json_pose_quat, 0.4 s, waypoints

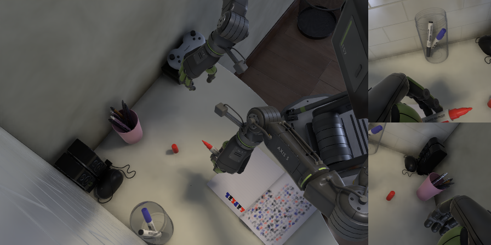R 519 -20 196, -1 -1 -100, 98 22 -1, 36, tips 15 21 124, 21 72 126, 4 72 125, -12 73 122, -27 75 110. L 500 193 138, 24 -34 -91, -54 -82 16, 10, tips 12 -28 125, 28 -51 125, 9 -56 125, -10 -38 58, -21 -41 53. Camera 531 564 1259, 4 -40 -91, -99 12 -10
{"right": {"position": [0.519, -0.020, 0.196], "rotation": [0.001, 0.626, 0.780, -0.006], "gripper": 0.036, "thumb": [0.015, 0.021, 0.124], "index": [0.021, 0.072, 0.126], "middle": [0.004, 0.072, 0.125], "ring": [-0.012, 0.073, 0.122], "little": [-0.027, 0.075, 0.110]}, "left": {"position": [0.500, 0.193, 0.138], "rotation": [0.133, 0.940, -0.266, 0.165], "gripper": 0.010, "thumb": [0.012, -0.028, 0.125], "index": [0.028, -0.051, 0.125], "middle": [0.009, -0.056, 0.125], "ring": [-0.010, -0.038, 0.058], "little": [-0.021, -0.041, 0.053]}}

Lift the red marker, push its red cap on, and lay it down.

{"right": {"position": [0.568, 0.036, 0.143], "rotation": [0.002, 0.573, 0.820, -0.002], "index": [0.021, 0.072, 0.125]}, "left": {"position": [0.495, 0.216, 0.156], "rotation": [0.183, 0.878, -0.387, 0.216], "gripper": 0.000, "thumb": [0.018, -0.063, 0.112], "index": [0.019, -0.035, 0.118], "middle": [0.005, -0.039, 0.116], "little": [-0.021, -0.040, 0.053]}}
